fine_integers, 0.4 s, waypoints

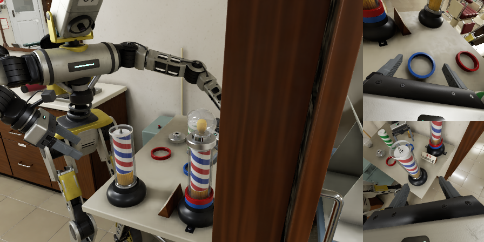R 445 -189 1037, 24 66 -71, 94 -34 1, 76. L 490 227 847, -12 -82 -56, -99 15 -1, 102. Base. Camera 1098 -396 1399, -68 60 -42, 66 75 0
44547,-18891,103652,-20935,-14722,-8712,7569,49036,22674,84717,14829,-17385,7978,10231,0,0,0

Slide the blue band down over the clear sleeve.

44553,-18891,103651,-20935,-14722,-8712,7569,48869,21218,81745,14818,-17303,7931,10231,-4,4,1
